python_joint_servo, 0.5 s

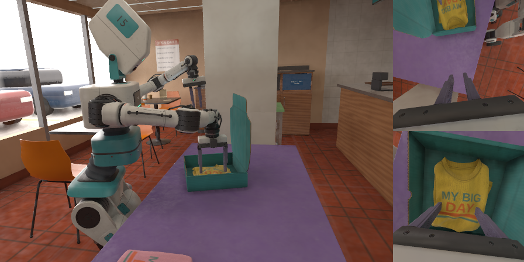R joints 84 15 -96 84 85 -82 -21, 472 -28 48, 0 0 -100, 100 2 0, 104. L joints 106 64 -78 102 -80 110 -48, 437 348 302, 10 0 -100, -99 -5 -10, 30. Torso joints 298. Base. Camera 321 -1222 529, 6 97 -23, 100 -8 -4
right.servo_j([1.465, 0.255, -1.670, 1.470, 1.480, -1.439, -0.367])
right.gripper.move(0.104)
left.servo_j([1.856, 1.120, -1.355, 1.772, -1.405, 1.927, -0.832])
left.gripper.move(0.030)
torso.move(0.298)
base.move(0.000, 0.000, 0.000)

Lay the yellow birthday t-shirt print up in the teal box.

right.servo_j([1.470, 0.323, -1.690, 1.516, 1.482, -1.418, -0.387])
left.servo_j([1.859, 1.118, -1.355, 1.770, -1.404, 1.930, -0.832])
torso.move(0.297)
